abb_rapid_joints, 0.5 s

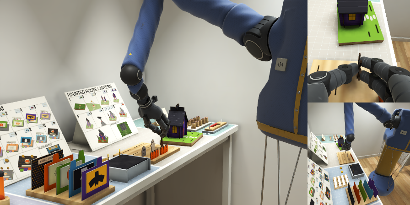R joints -36 124 -15 123 -68 4 3, 276 -721 75, -54 -31 -79, -56 83 5, 0, tips 0 -11 176, 15 10 178, -15 10 178. Torso joints 714. Base. Camera 1143 1126 551, -41 -90 -17, -91 41 0
MoveAbsJ [-35.7,123.8,-15.5,122.7,-67.6,4.1,2.8], vmax, fine, tool0;
g_MoveTo 0.0;
Set_thumb [0.0,-10.7,176.2];
Set_index [15.2,9.6,177.7];
Set_middle [-15.2,10.1,178.1];
Set_torso [714.4];
Set_base [0.0,0.0,0.0];

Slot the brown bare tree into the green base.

MoveAbsJ [-21.1,131.8,-33.7,132.9,-52.6,-8.0,2.8], vmax, fine, tool0;
Set_thumb [0.0,0.7,171.1];
Set_index [15.2,0.7,173.7];
Set_middle [-15.2,0.9,174.5];
Set_torso [713.5];
